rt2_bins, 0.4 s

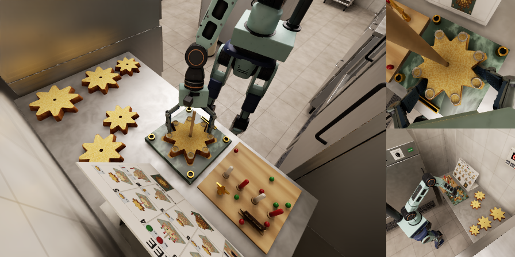R 586 -85 27, 34 17 -92, 44 -90 0, 138. Base. Camera 949 21 608, -55 -14 -82, -40 91 11

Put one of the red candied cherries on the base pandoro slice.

0 124 126 153 127 128 128 18 128 128 128
